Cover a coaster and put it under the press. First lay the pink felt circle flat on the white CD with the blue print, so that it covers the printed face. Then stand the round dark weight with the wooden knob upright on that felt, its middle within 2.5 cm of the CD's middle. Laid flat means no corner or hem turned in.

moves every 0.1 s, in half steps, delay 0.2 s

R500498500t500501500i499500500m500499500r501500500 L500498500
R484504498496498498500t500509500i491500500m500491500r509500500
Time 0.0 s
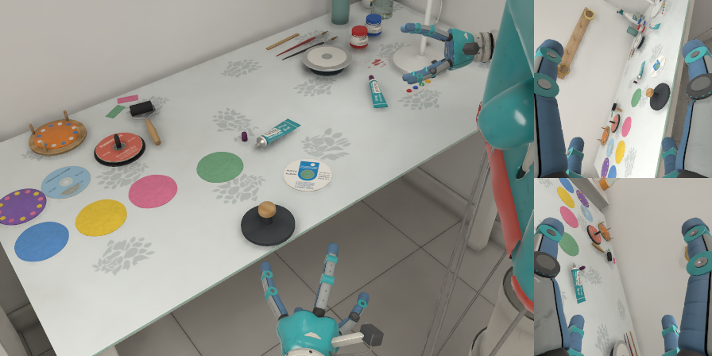C542 R570653508401511509505473596126t500427623i572500623m500572623r428500623e666640446 L512664372515507599594531484126t500573623i573500623m500427623r427500623e538625265

R456514495491496495500t500512500i488500500m500488500r512500500
R430522494487490492500t500511500i489500500m500489500r511500500
R412528494483486490500t500508499i490500499m500490499r510500499
R402530493481482488500t500506500i489500500m500489500r511500500
R400530491481478488500t500505500i489500500m500489500r511500500
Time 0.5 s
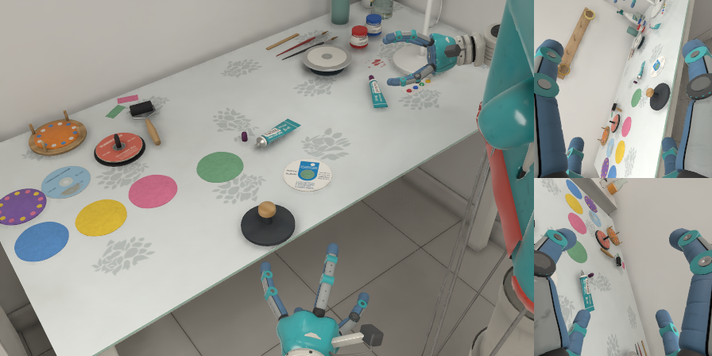C542 R559657507401516503499481598107t500440623i560500624m500560624r440500624e664642453 L512664372515507599594531484126t500573623i573500623m500427623r427500623e538626265

R398528491483476486500t500505500i488500500m500488500r512500500
R398524493484474484500t500507500i489500500m500489500r511500500
R398520493484474482500t500508500i489500500m500489500r511500500
R398516493484476482500t500509500i488500500m500488500r512500500
R396510490486478480500t500508500i488500500m500488500r512500500
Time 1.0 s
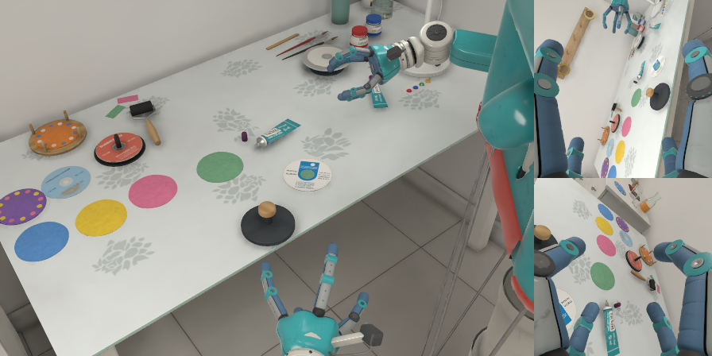C542 R532666505406527478477499597081t500449623i544500623m500544623r456500623e648647481 L512664372515507599594531484126t500573623i573500623m500427623r427500623e538625265

R394506490488480481500t500509500i493500500m500493500r507500500
R394502490488484479500t500512500i494500500m500494500r506500500
R394496490488488479500t500512500i496500500m500496500r504500500
R394488490490494479500t500503499i493500498m500493498r507500498
R397484488490500479500t500512496i479500492m500479492r521500492
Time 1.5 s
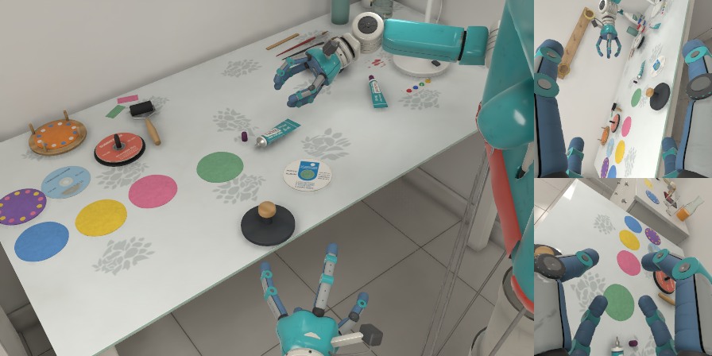C542 R503669502418539458461517591054t500464623i531500624m500531624r469500624e619646500 L512664372515507599594531484126t500573623i573500623m500427623r427500623e538625265

R399478489490506479500t500505499i494500498m500494498r506500498
R397472488490514479500t500513497i486500495m500486495r514500495
R401470489490520479500t500498502i511500504m500511504r489500504
R405466487490526481500t500496502
R413464488490530483500
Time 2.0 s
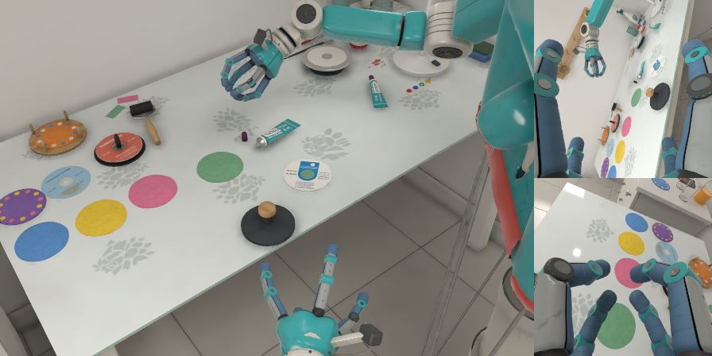C542 R475665499425550457471533590026t500477621i516500619m500516619r484500619e588639505 L512664372515507599594531484126t500573623i573500623m500427623r427500623e538625265

R419464489490532485500
R429466490489532487500
R433466490489534489500
R437466491489534489500
R441466491489534489500
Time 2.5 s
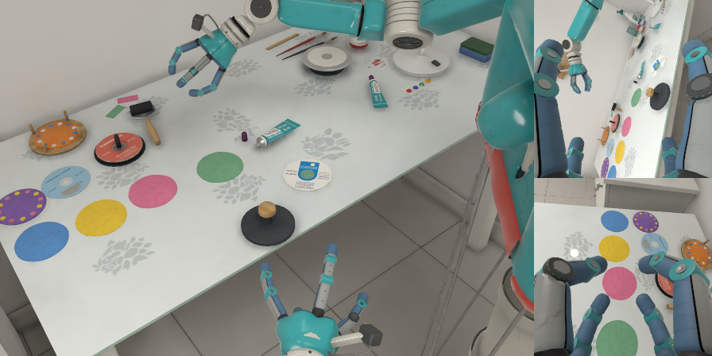C542 R452656497423558473502544590044t500471623i528500623m500528623r472500623e566630501 L512664372515507599594531484126t500573623i573500623m500427623r427500623e538626265

R443468492491534491500
R444470494491534493500
R448470494489534493500
R451470492491534493500
R458474493492528495500
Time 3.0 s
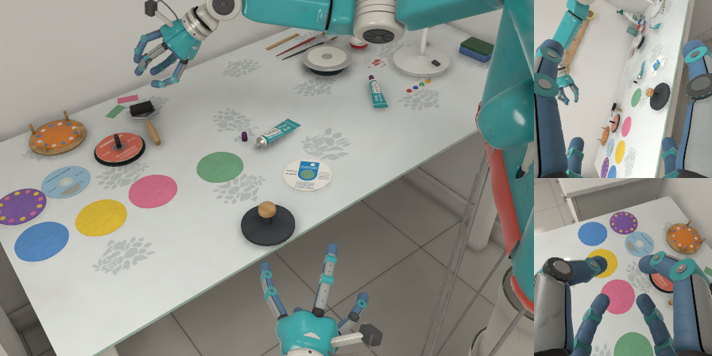C542 R436649495423563492533550580044t500471623i529500623m500529623r471500623e550622492 L512664372515507599594531484126t500573623i573500623m500427623r427500623e538626265

R468478494494522497500
R482486498496514498500
R494492497498506500500
hold
hold
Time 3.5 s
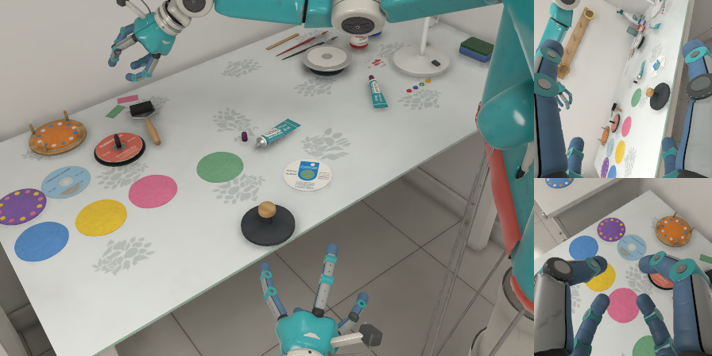C542 R427644494425566504550553568044t500471623i529500623m500529623r471500623e539611483 L512664372515507599594531484126t500573623i573500623m500427623r427500623e538626265

hold
hold
hold
R504494500
hold
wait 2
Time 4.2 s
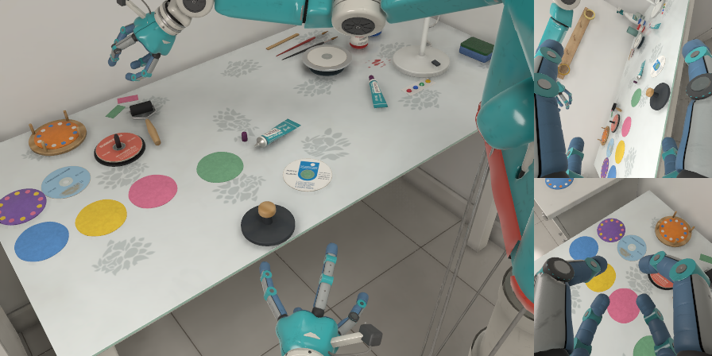C542 R427644494425566504550553568044t500471623i529500623m500529623r471500623e539611483 L512664372515507599594531484126t500573623i573500623m500427623r427500623e538626265

R502498500 L502500500
R502506500e498510498 L502506500e496506500
R502516500e499522494 L502516500e494514499
R502526500e497534492 L502526498e494524499
R500532500e497542492 L502534498e494530499
R502542498e499548492 L502542500e494538501
R502548498e499548490 L500548500e496544504
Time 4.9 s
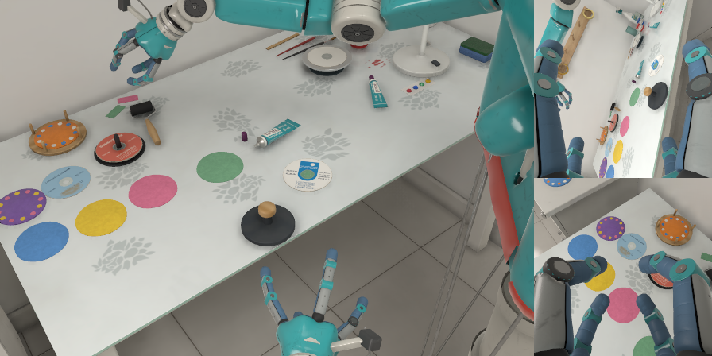C542 R427648495425566504550553568044t500471623i529500623m500529623r471500623e539616482 L512668372515507599594531484126t500573623i573500623m500427623r427500623e537628265

R502546500e499546492 L502546500e498542504
R502540500e499544494 L502540500e498540502
R502534500e498542496 L502534500e496536500
R502534500e498542496 L502536500e496536500
R502538500e498544496 L502538500e496538500
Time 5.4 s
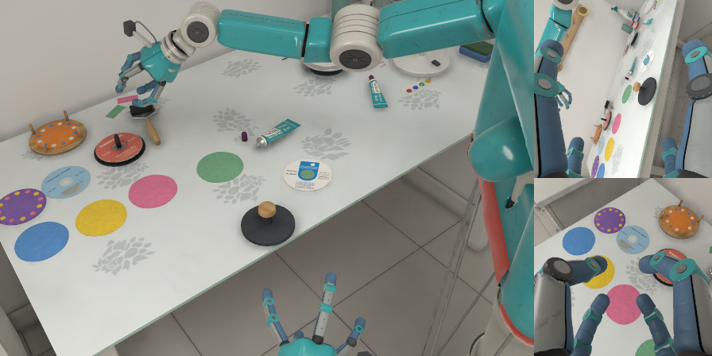C542 R427660495425566504550553568044t500471623i529500623m500529623r471500623e539628480 L512680372515507599594531484126t500573623i573500623m500427623r427500623e536639266

R502538500e498544498 L502538500e498540500
R502538500e498544498 L502538498e498538500
R502536498e498544496 L502538498e498538500
R502536498e498544496 L502536498e496538500
R502536500e498544498 L502536500e496538500
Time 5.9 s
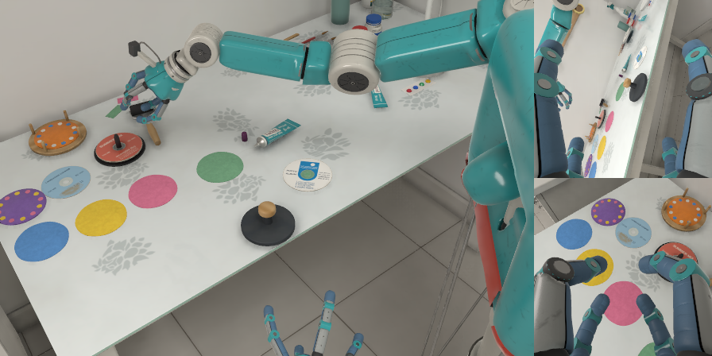C542 R427673495425566504550553568044t500471623i529500623m500529623r471500623e538643479 L512692372515507599594531484126t500573623i573500623m500427623r427500623e535651266

R502536500e498544498 L502536500e496538500
R502538500e498544498 L500538500e496538500
R502536500e498544498 L500536500e496538500
R502538500e498546498 L502538500e498540500
R502536500e498544498 L502536500e498538498
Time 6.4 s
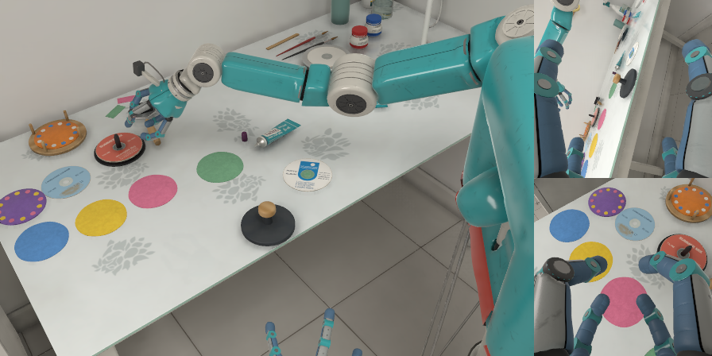C542 R427683495425566504550553568044t500471623i529500623m500529623r471500623e538655478 L512703372515507599594531484126t500573623i573500623m500427623r427500623e534662266

R502536500e498544498 L502536500e496538500
R502536498e498546498 L502536500e496538500
R502536498e498546496 L502536500e496538498
R502536500e496546496 L502536498e496538500
R500534500e496544496 L502534498e496536500
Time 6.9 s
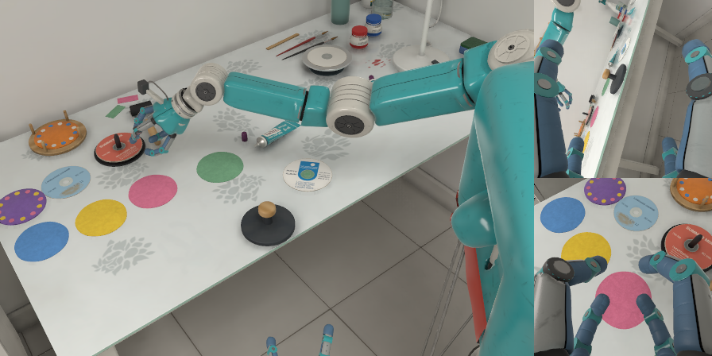C542 R427693495425566504550553568044t500471623i529500623m500529623r471500623e538664478 L512713372515507599594531484126t500573623i573500623m500427623r427500623e534670266

R500536500e496546496 L502538500e496538500
R502534500e496548496 L500538500e494538499
R502530500e498548496 L500532500e494534497
R502522500e496546496 L502524500e492530495
R502514498e497532494 L502514500e494520495
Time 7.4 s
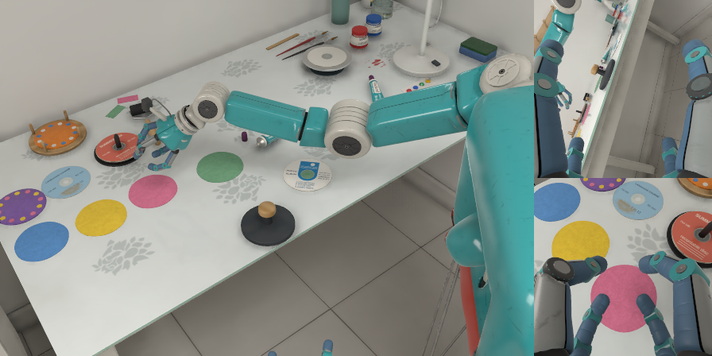C542 R427704495425566504550553568044t500471623i529500623m500529623r471500623e537677476 L512724372515507599594531483126t500573623i573500623m500427623r427500623e532680266

Re497514494 L500504500e496508500
hold
R502498500
hold
R502498500
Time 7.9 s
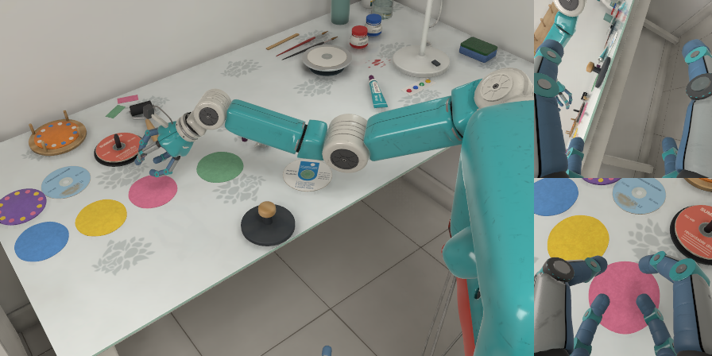C542 R427707494425566504550553568044t500471623i529500623m500529623r471500623e536684475 L512727372515507599594531484126t500573623i573500623m500427623r427500623e531684265

R502500500
R504528502
R508562503
R506572503
R504560500
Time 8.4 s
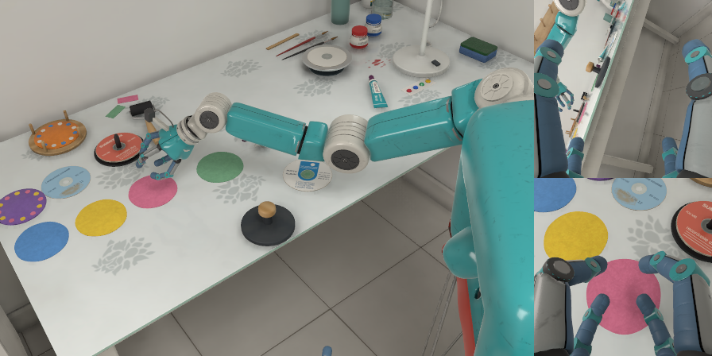C542 R427712495425566504550553568044t500471623i529500623m500529623r471500623e537684475 L512727372515507599594531484126t500573623i573500623m500427623r427500623e531684265

R502544498
R502532498500502500500
R500516500
hold
hold
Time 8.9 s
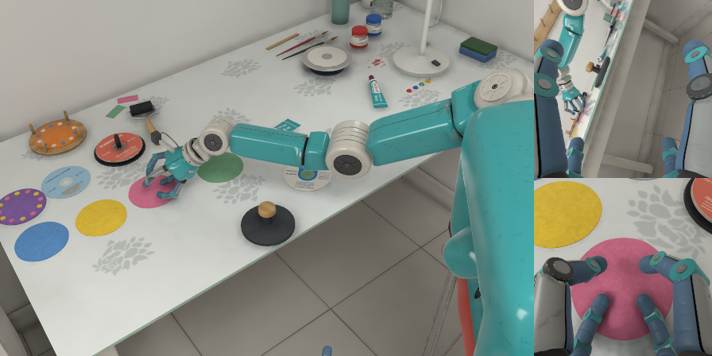C542 R428725495425566504550553568044t500471623i529500623m500528623r472500623e538687474 L512727372515507599594531484126t500573623i573500623m500427623r427500623e531684265

R504502500t500503500i497500500m500498500r502500500
R504506500t500505500i495500500m500495500r505500500
R506506501t500505500i495500500
R506506501t500505500i495500500m500496501r504500501
R504504498t500505500i495500500m500496501r504500501
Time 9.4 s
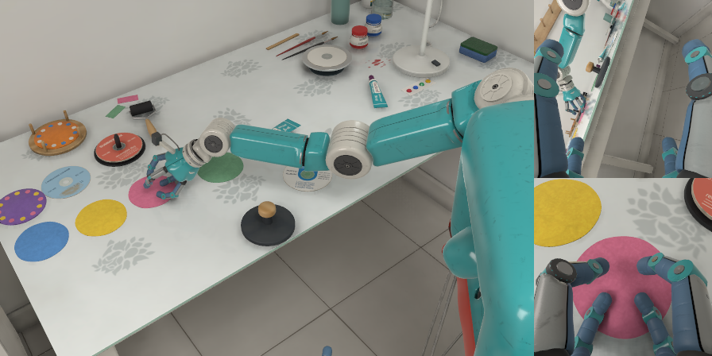C542 R428726495425566505550553568036t500475623i526500623m500524623r476500623e538687474 L512727372515507599594531484126t500573623i573500623m500427623r427500623e531684265

R504504498t500505500i495500500m500496501r504500501
R506506499t500505500i495500500m500495500r504500500
Rt500505500i495500500m500495500r505500500
R504504500t500505500i495500500m500496500r504500500
R504504500t500505500i494500500m500496501r504500501
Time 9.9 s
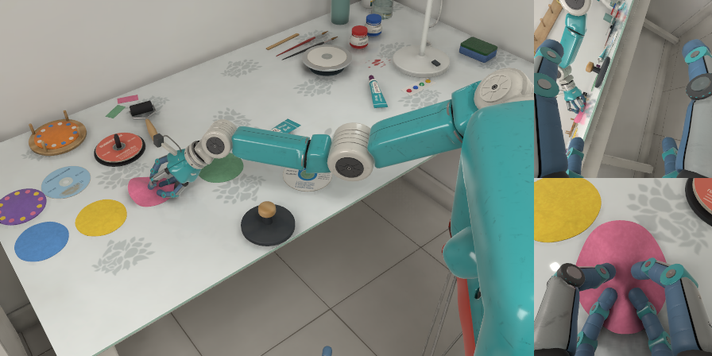C542 R429727495425566505550553568021t500482623i519500623m500516623r484500623e539688474 L512727372515507599594531484126t500573623i573500623m500427623r427500623e531684265

R506504501t500505500i494500500m500496501r504500501
R506504501t500505500i494500500m500496501r504500501
R504504500t500505500i494500500m500495500r505500500
R504504498t500505500i494500500m500494500r505500500
Rt500506499i494500499m500493499r506500499
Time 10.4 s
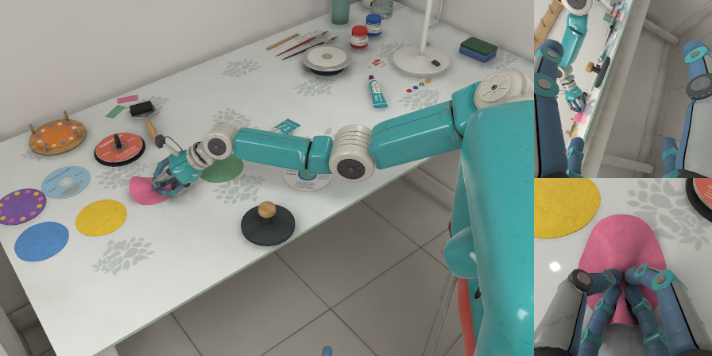C542 R430728495425565505550553568007t500490623i511500624m500510624r490500624e540689474 L512727372515507599594531484126t500573623i573500623m500427623r427500623e531684265

R504502500t500506500i493500500m500492501r508500500
R502490500t500507499i492500501m500497498r510500500
R502474500t500508499i491500500r511500499
R498448500t500506497i490500497m500489496r511500496
R496426500t500510494i485500493m500481495r517500493
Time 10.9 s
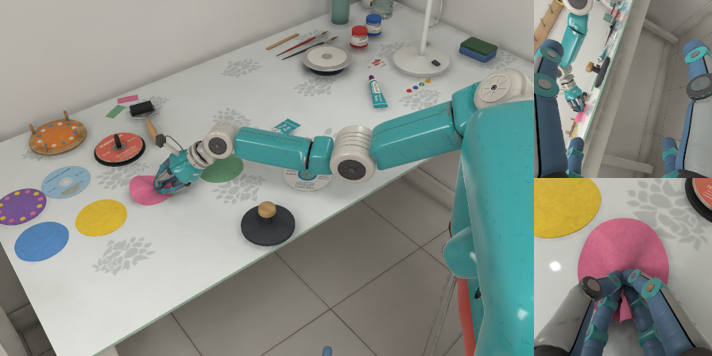C542 R430727495425566504551553568003t500494625i507500627m500510627r491500628e540690474 L512727372515507599594531484126t500573623i573500623m500427623r427500623e531684265

R496418500t500513492i479500490m500475492r523500489
R496426502t500514492i478500489m500474489r525500488
R498454500m500474487
hold
hold
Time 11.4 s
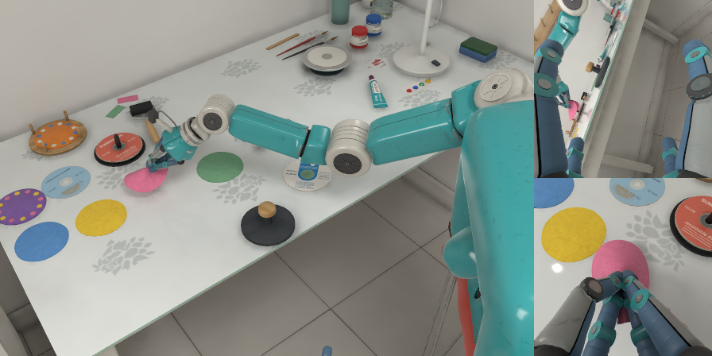C542 R429709495425566505551553568000t500495625i505500627m500508628r492500628e538687475 L512727372515507599594531483126t500573623i573500623m500427623r427500623e531684265

R500496500
hold
hold
Re503500512
Re507498525
Re508494533
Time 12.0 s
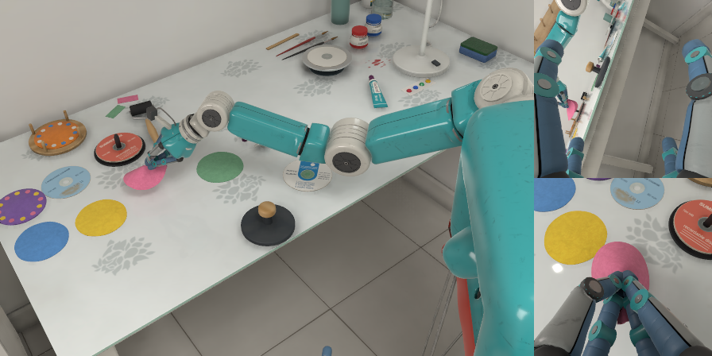C542 R429709495425566505551553568000t500495625i505500627m500508628r492500628e538686475 L512727372515507599594531484126t500573623i573500623m500427623r427500623e531684265

Re508490533
R502498498e508488533
Re506484533
R502498498498498500500e507482531
Re505480529
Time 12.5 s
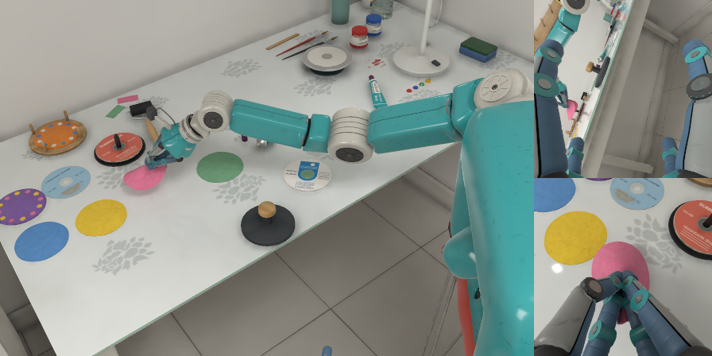C542 R429709495425566505551553568000t500495625i505500627m500508628r492500628e540684483 L512727372515507599594531484126t500573623i573500623m500427623r427500623e531684265

Re505480529
Re503480525
hold
hold
hold
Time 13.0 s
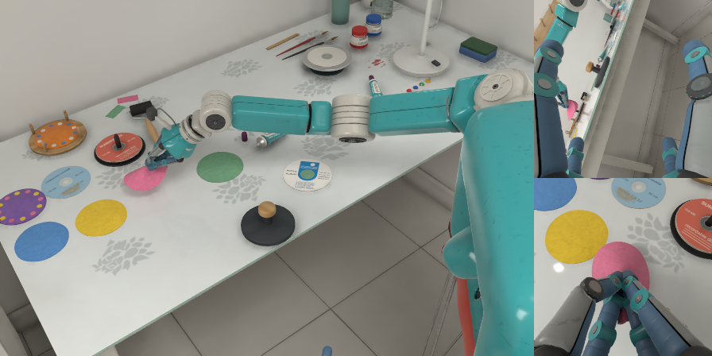C542 R429709495425566504550553568000t500495625i505500627m500508628r492500628e541678490 L512728372515507599594531483126t500573623i573500623m500427623r427500623e531684265

hold
R511474507500496500500
R524450517502492500500
R549442528502488500500e540496557
R573452530500486500500e560504571
R589466530500486500500
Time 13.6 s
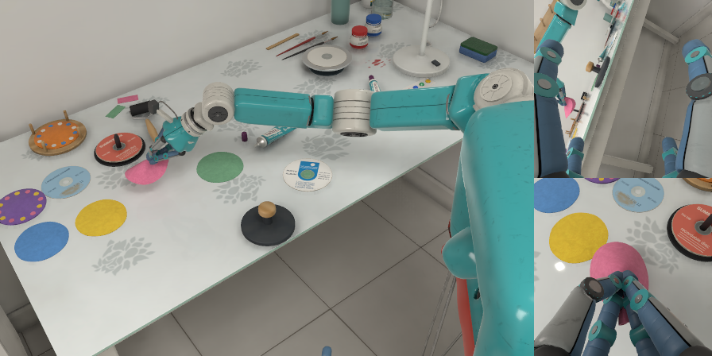C542 R432702497425566501547553570000t500495625i505500627m500508628r492500628e545677497 L512727372515507599594531483126t500573623i573500623m500427623r427500623e531684265

R596478527500486500500
R598488521500488500500
R598492519500488500500
R601496515498488500500
R601498513498490500500e596500543
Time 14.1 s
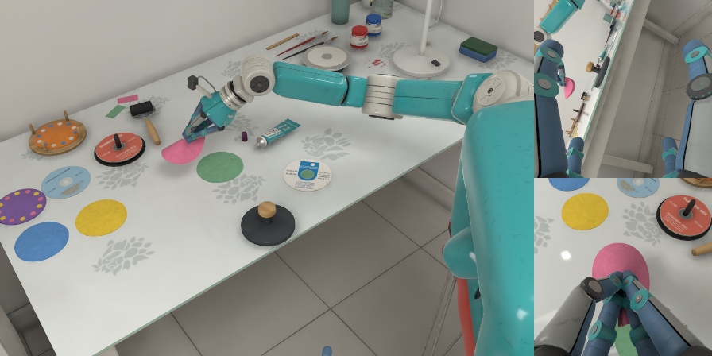C542 R456696504425566493539553575000t500495625i505500627m500508628r492500628e568681514 L512727372515507599594531483126t500573623i573500623m500427623r427500623e531684265

R599502511500490500500e598494539
R600504509500490500500
R600508507500490500500
R598510505500490500500
R598514503500492500500
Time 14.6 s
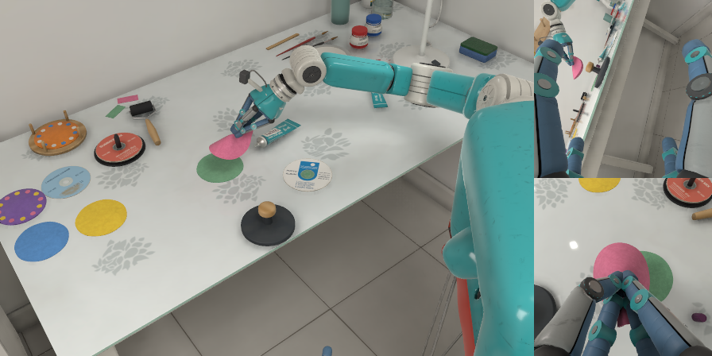C542 R481696507426565486532553578000t500495625i505500627m500508628r492500628e590681522 L512727372515507599594531483126t500573623i573500623m500427623r427500623e531684265

R598518503500492500500
R598526503500492500500
R593532500500492498500
R585542499500492498500
R575548498500492500500
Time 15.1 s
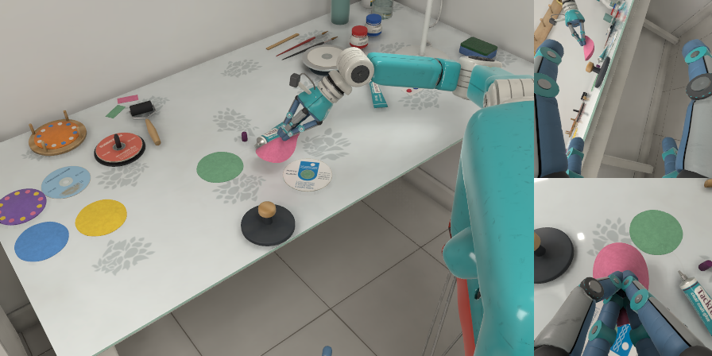C542 R510702508427565480525553581000t500495625i505500627m500508628r492500628e622680523 L512727372515507599594531483126t500573623i573500623m500427623r427500623e531684265

R555548498500494500500
R532540498500496500500
R514524500
hold
R502498500
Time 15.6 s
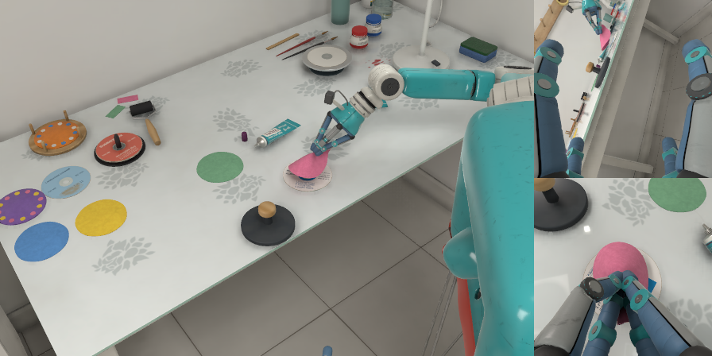C542 R524713507428565476521553582000t500495625i505500627m500508628r492500628e635683517 L512727372515507599594531483126t500573623i573500623m500427623r427500623e531684265

hold
hold
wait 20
R484510498500498500500
R470522495
R478536498
